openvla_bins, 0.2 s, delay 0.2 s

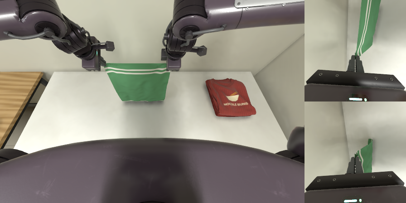R 78 -174 517, 0 0 100, 0 100 0, 2. L -224 -175 517, 0 -1 100, 0 100 1, 2. Base. Head 0 62. Camera 1635, 0 -47 -88

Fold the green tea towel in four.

128 150 129 118 129 130 0 128 149 129 117 128 128 11 128 128 128 128 128
